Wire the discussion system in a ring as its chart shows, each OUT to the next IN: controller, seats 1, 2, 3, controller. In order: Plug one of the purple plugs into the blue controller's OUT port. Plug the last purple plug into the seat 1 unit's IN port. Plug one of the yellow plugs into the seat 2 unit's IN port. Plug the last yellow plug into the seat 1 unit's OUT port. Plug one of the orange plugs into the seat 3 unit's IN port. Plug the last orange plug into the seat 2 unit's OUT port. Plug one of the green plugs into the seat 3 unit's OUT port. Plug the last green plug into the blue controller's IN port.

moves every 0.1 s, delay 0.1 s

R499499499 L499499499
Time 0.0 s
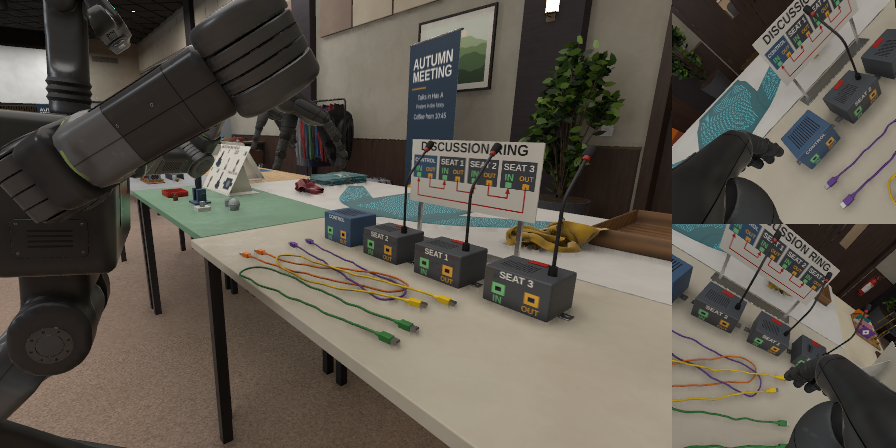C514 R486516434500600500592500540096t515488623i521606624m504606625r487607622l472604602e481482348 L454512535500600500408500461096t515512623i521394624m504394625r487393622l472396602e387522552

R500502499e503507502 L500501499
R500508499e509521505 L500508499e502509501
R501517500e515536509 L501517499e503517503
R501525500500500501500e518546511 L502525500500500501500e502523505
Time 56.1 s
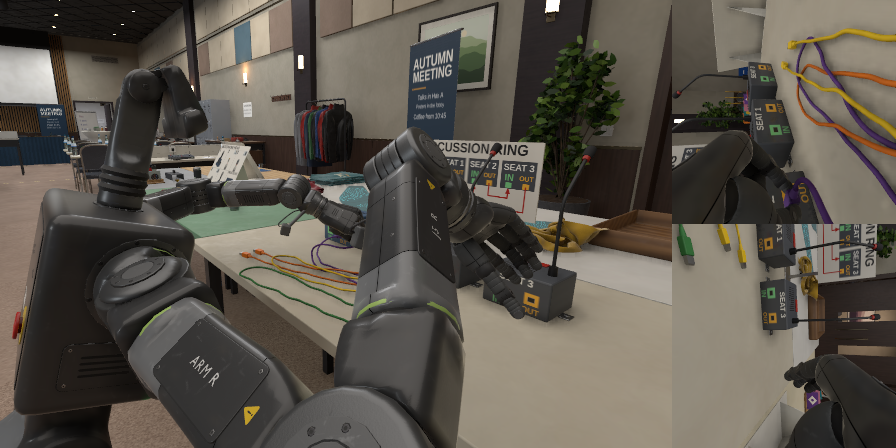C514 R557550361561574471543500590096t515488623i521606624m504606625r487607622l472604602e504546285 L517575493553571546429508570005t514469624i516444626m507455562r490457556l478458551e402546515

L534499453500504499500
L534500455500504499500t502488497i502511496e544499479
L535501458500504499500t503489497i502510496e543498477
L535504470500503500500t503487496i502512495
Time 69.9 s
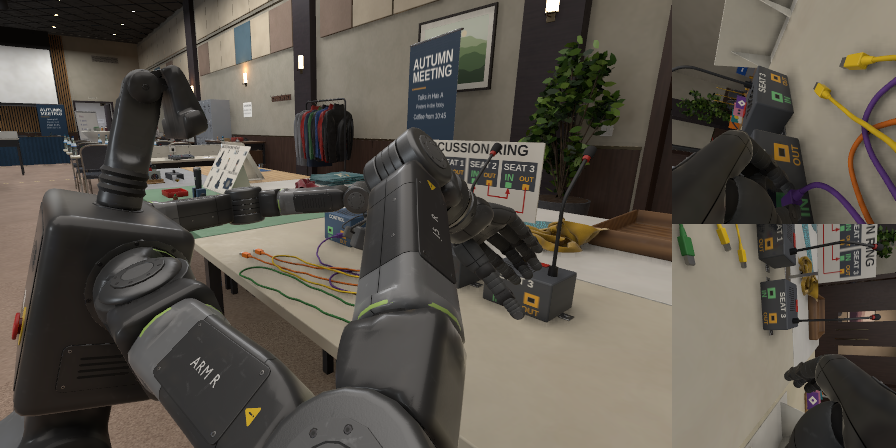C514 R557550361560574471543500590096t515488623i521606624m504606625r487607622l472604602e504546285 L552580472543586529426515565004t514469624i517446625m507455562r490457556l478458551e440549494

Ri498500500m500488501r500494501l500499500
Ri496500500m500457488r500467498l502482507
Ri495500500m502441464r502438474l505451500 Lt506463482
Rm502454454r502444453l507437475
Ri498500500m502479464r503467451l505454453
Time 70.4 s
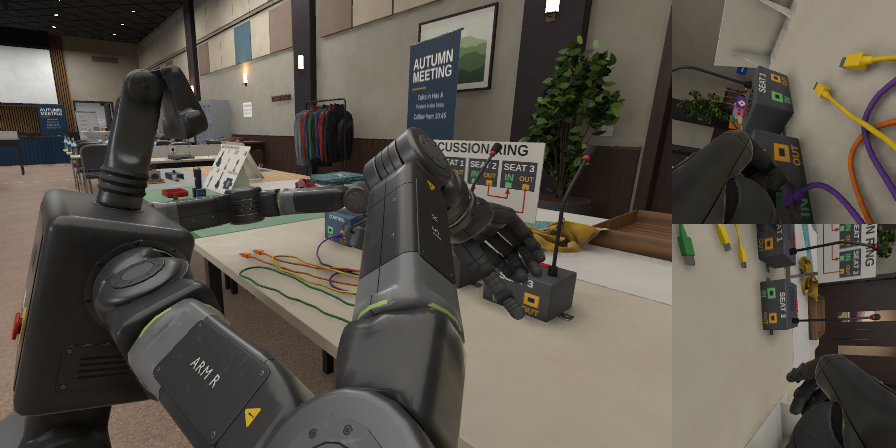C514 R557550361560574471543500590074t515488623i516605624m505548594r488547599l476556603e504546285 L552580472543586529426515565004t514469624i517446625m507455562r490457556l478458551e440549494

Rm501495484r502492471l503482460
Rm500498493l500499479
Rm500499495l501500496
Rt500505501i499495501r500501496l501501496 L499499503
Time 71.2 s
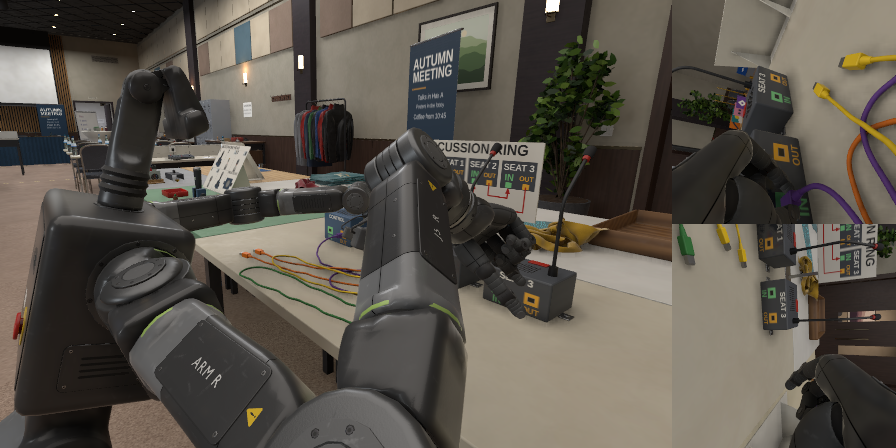C514 R557550361560574471543500590052t515500624i515593625m506543574r490540567l479539560e504546285 L552580472543585529426516565004t512469624i517446626m507455562r490457556l478458551e439549495

Rt500513500i500487500 Lt501498500i500502500
Rt500514500i500487500 Lt501501500i500499500
Rt500513500i500488500 Lt501502500i500499500
Rt500510500i500490500 Lt501502499i500499499
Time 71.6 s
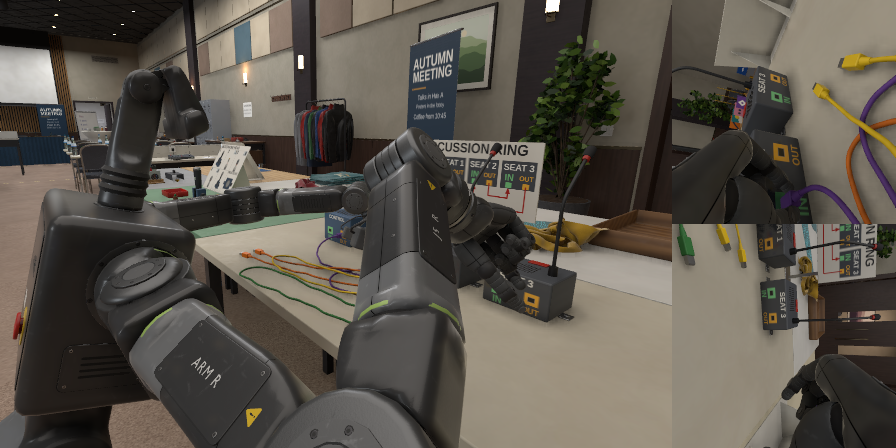C514 R557550361560574471543500590028t515516624i515576625m506543574r490540567l479539560e504546285 L552580472543585529426515565007t512471624i516443626m507455562r490457556l478458551e439548495

Rt500507500i500495500 Lt501502499i500498499
Rt500501500i500497500 Lt502506500i500490499m500500502r500501502l500501501
Rt500502500 Lt502509501i500484499m500501507r500502506l501503503
Rt500504499i500493499r500500499l500500499 Lt501505501i499487500m500501505r500502504l500502504
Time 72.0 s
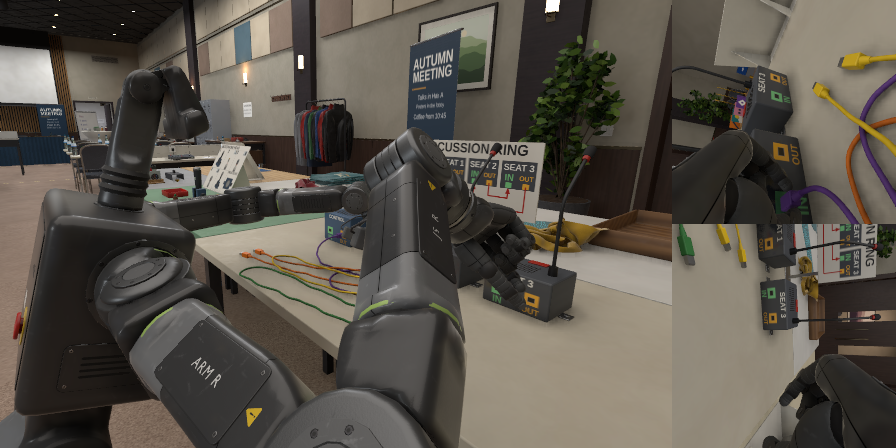C514 R557550361560574471543500590020t515522624i515571625m506543574r490540567l479539560e504546285 L552580472543585529426515565013t514475624i516438625m507455563r490457557l478458551e439548495

Rt500501500i500499500l501500500 L498499500t501501500i499494500m500502508r500503504l501502506
R498501505t500505499i500495499l500500499 L497494498m500500506r500502504
R498504516500501499500t500499500i500502500l500500501 L494484495500499500500i500501500l501500504
R498509530500502499500 L487474489500496501500t500499500m500500502
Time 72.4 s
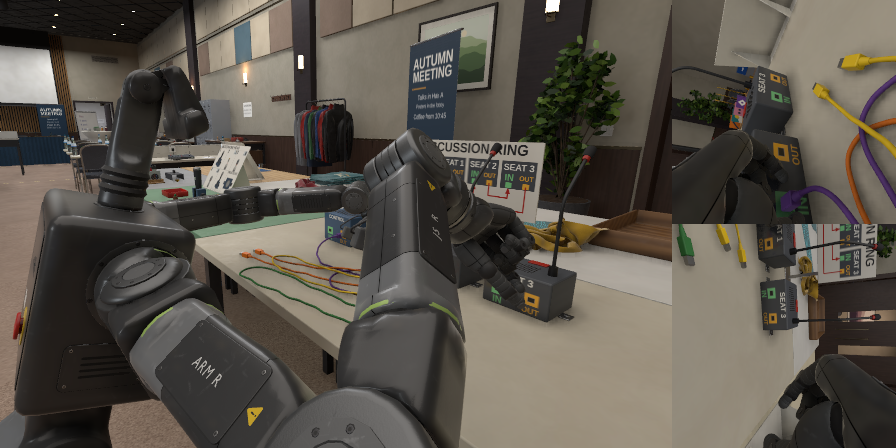C514 R557551363561574471544500590015t515525624i515567625m506543574r490540566l479539559e505546286 L551578471543585529425515565020t515478624i515429625m507456573r490461563l479461558e439547495

R497513542500502499500 L476470484502490501500m499500501r500500502l500500502
R497516549501503498500 L464474487503487502500e485470510
R497517553501503498500 L454479500504486501500r500499501
R497517555501503498500 L448485516503487501500m500500501r500499501
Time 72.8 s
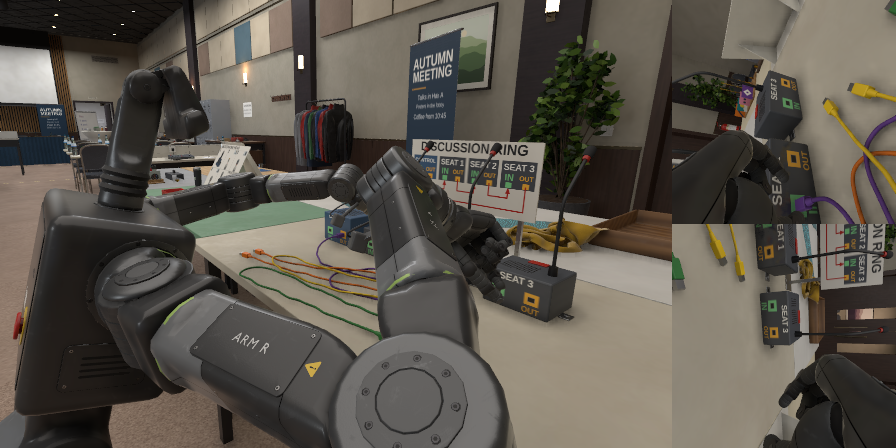C514 R557557380561573469547498588018t515523624i515570625m506543574r490540566l479539560e516543299 L539569467537585538417512554019t515477624i516429625m506456574r490461565l478461560e433538499

R497517556501503498500 L447489526503488501500
R497518556501503498500e527497555 L447491530503489502500
R497517554501503498500e523497555 L448491530503490502500e458491520
R497517553500503498500 L448491530502491502500e458492518
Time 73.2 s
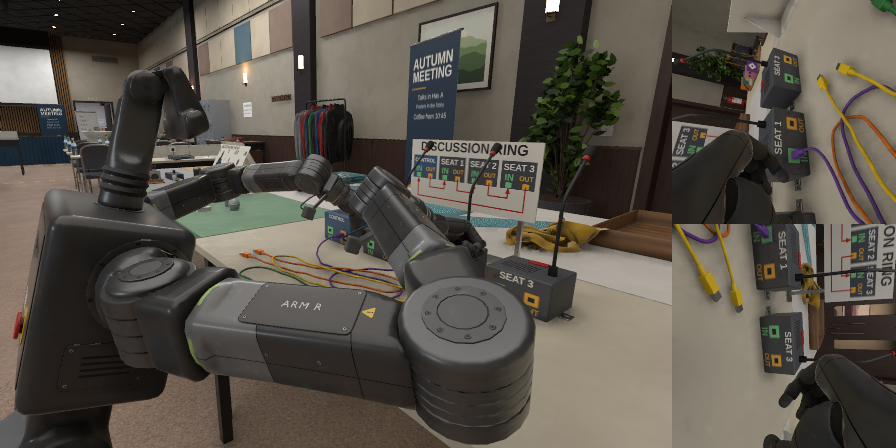C514 R556563398561573468550497587018t515523624i515570625m506543574r490540566l479539560e525542314 L522566477531584545410510543019t515477624i516429625m506457574r490460566l478461560e421535506

R497517554501503498500 L448491530502491502500e457494516
R497517554501503498500 L448492531502490502500e456497514
R498517555501503498500 L448491531502490502500e455498512
R497517552501503498500 L448491531503490502500e454499510
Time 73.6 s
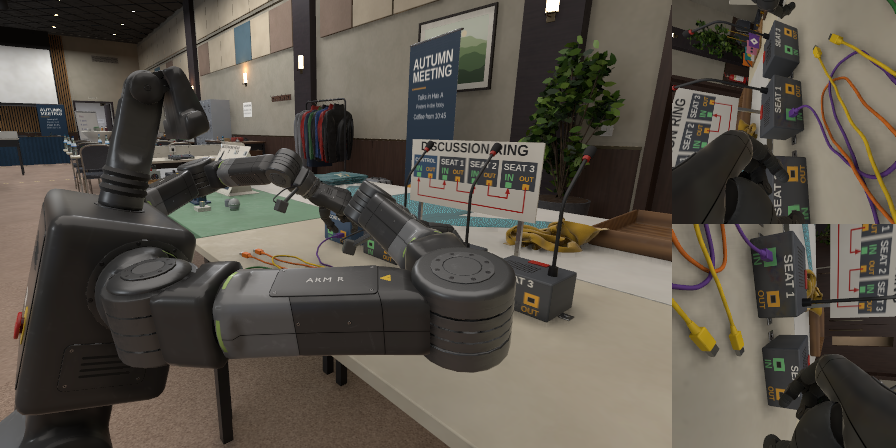C514 R555570421561572465554495584018t515523624i515570625m506543574r490540566l479539560e531543341 L500562490523582552405507531019t515477624i516429625m506457574r490460566l478461560e400532514

R497517549501502498500 L448492530503490502500e453500508
R498513541501502498500 L449492530503490502500
R499509531 L449491529502490502500
R499506519500501499500 L448491530502490502500
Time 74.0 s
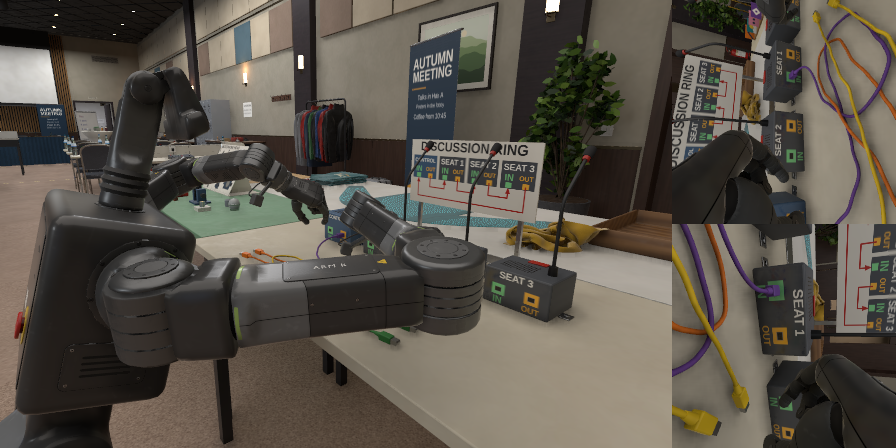C514 R555576436561571464557494582018t515523624i515570625m506543574r490540566l479539560e531545355 L483560500516581557402505520019t515477624i516429625m506457574r490460566l478461560e387533516

R499502508 L448491529503490502500
L449491530503490502500
L450491529503490501500e454507494
L450491530502490501500
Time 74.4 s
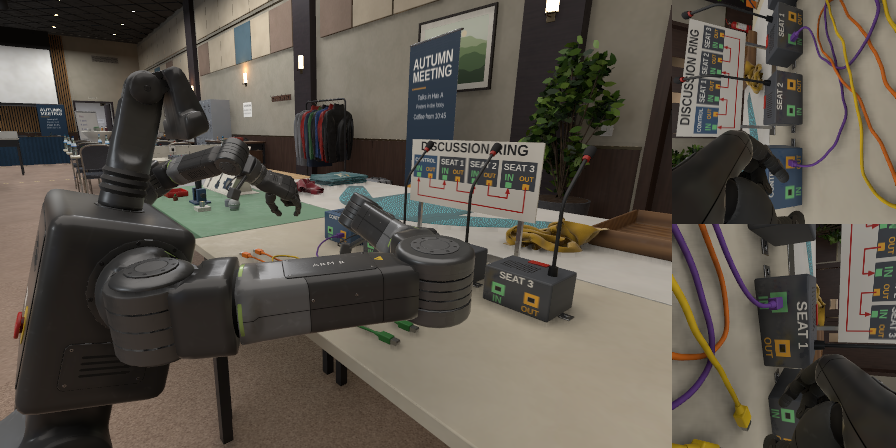C514 R555577440561570463557493582018t515523624i515570625m506543574r490540566l479539560e530546361 L463557512507579561400503508019t515477624i516429625m506457574r490460566l478461560e368536515

L449492529503490502500
L449491530503490502500
L449491529503490502500
R500499499 L451491529502491501500
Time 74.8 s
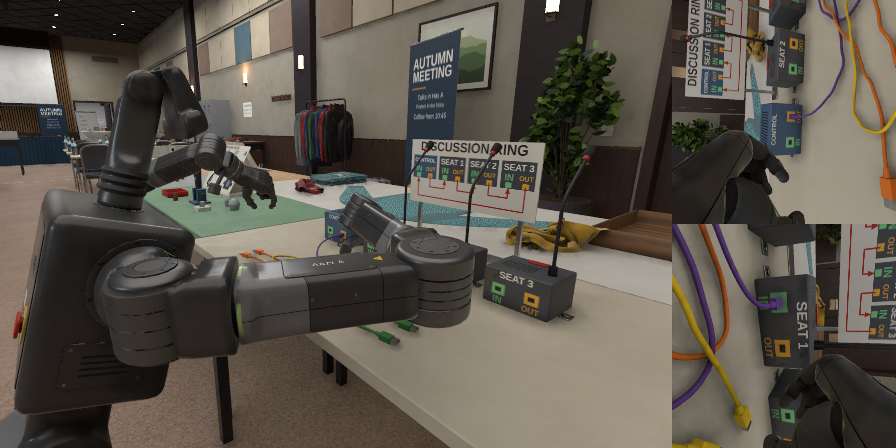C514 R555577440561570463557493582018t515523624i515570625m506543574r490540566l479539560e530546361 L442554525497577564400501493019t515477624i516429625m506457574r490460566l478461560e348541509

L453492527502491501500
L461493523502492501500
L470494517502494501500
L481496510502496501500
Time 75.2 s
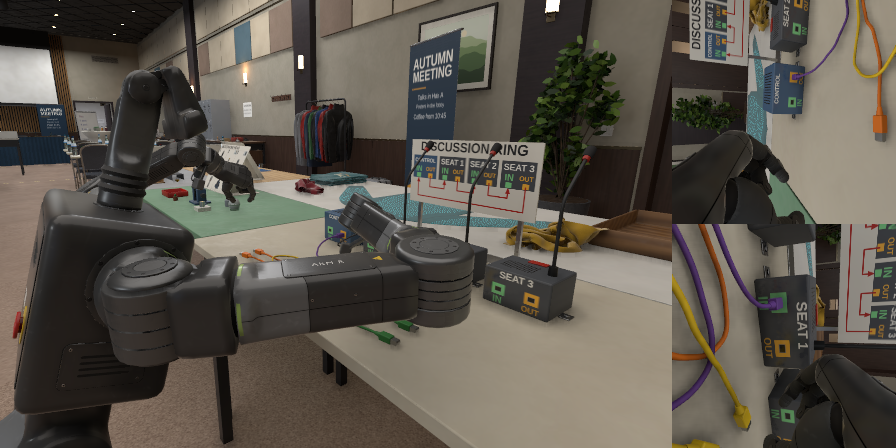C514 R555577440561570463557493582018t515523624i515570625m506543574r490540566l479539560e530546361 L426551534489575565401501483019t515477624i516429625m506457574r490460566l478461560e337546504

L490497504
hold
hold
hold
hold
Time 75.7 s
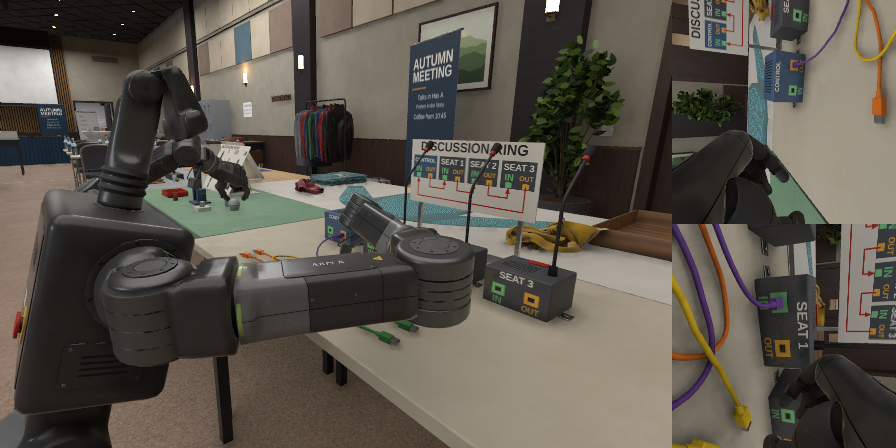C514 R555577440561570463557493582018t515523624i515570625m506543574r490540566l479539560e530546361 L423551536488574566402500482019t515477624i516429625m506457574r490460566l478461560e336547503

hold
R500499498 L501498498
R501499498 L502498497
hold
L500499498
hold
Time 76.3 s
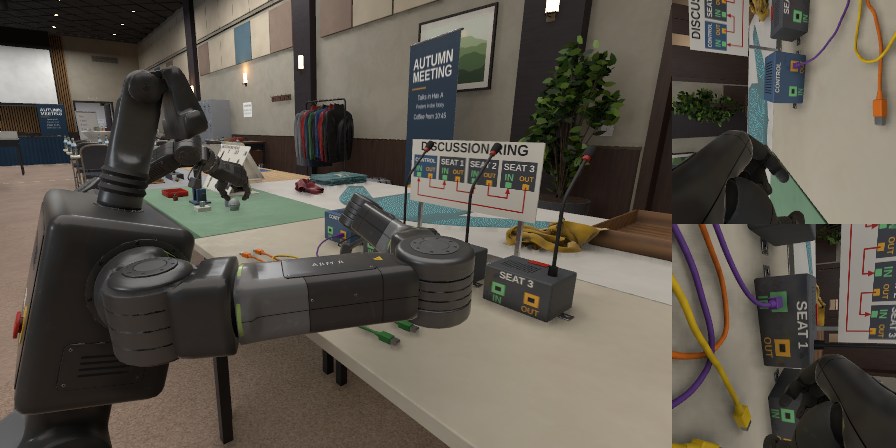C514 R555577440561570463557493582018t515523624i515570625m506543574r490540566l479539560e530546361 L424551535488574566402500482019t515477624i516429625m506457574r490460566l478461560e336547503

hold
R499508497501497500500
R498516496501495500500
R498522496500495500500
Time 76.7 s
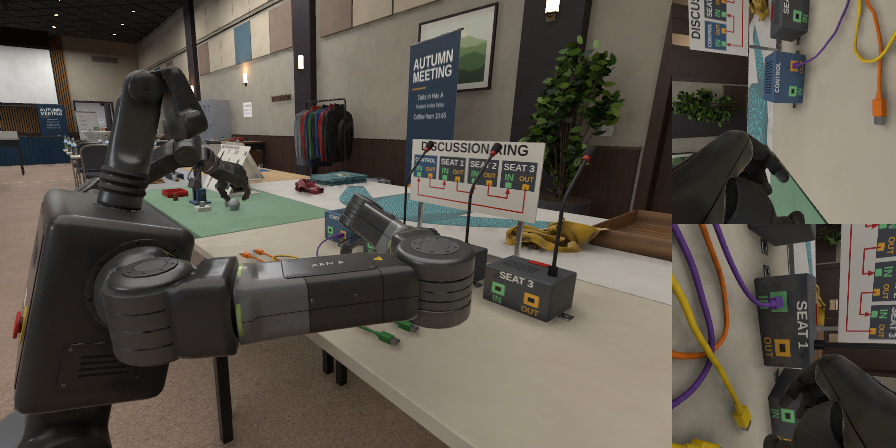C514 R555578440561570464556493583018t515523624i515570625m506543574r490540566l479539560e531546360 L424551535488574566402500482019t515477624i516429625m506457574r490460566l478461560e336547503

R498520498500496500500
R499518499
R500514499
R500508498
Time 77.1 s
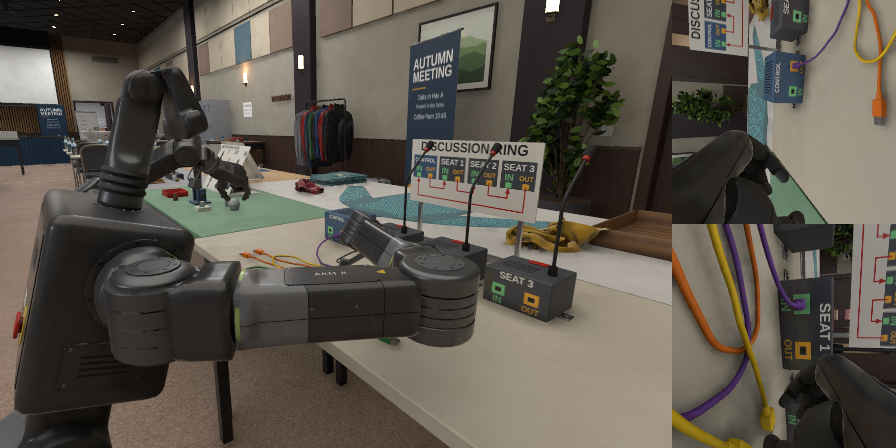C514 R554586439563570468551493585018t515523624i515570625m506543574r490540566l479539560e531551357 L424551535488574566402500482019t515477624i516429625m506457574r490460566l478461560e336547503

hold
hold
Rt501501501i500499501
Rt501503501i500497501
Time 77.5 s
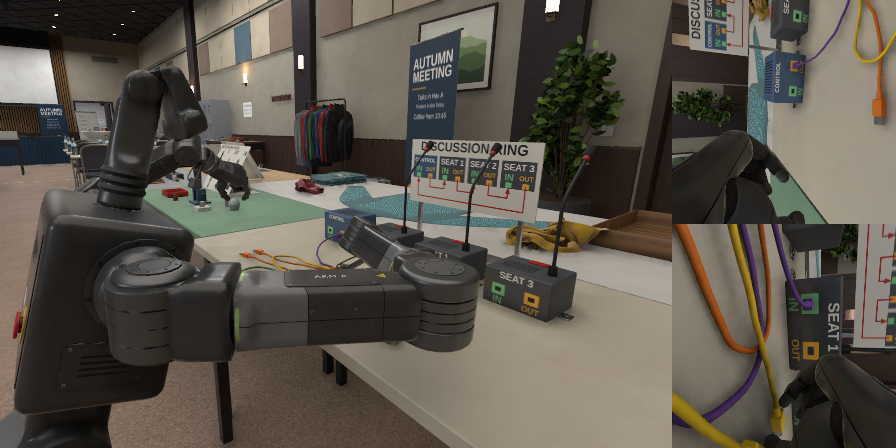C514 R554588439563570468551493585017t514524624i515570625m506543574r490540566l479539560e531552357 L424551535488574566402500482019t515477624i516429625m506457574r490460566l478461560e336547503

R500500499t501504500
Rt501505500i500494500
Rt501505500i500493500
Ri500493499
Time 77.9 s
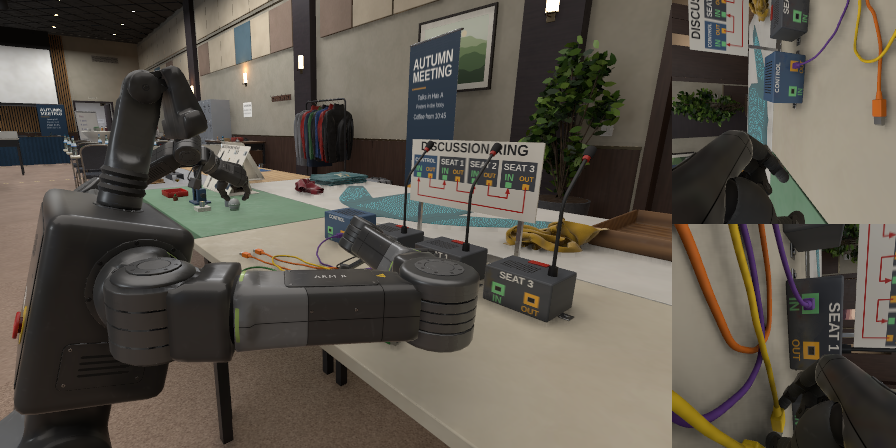C514 R554588439563570468552493585011t513528624i516564626m506543574r490540566l479539560e531552357 L424551535488574566402500482019t515477624i516429625m506457574r490460566l478461560e336547503

Rt501505500i500493500
Rt502505500i501494500
Rt502506500i501495500
Rt502502499i500497499
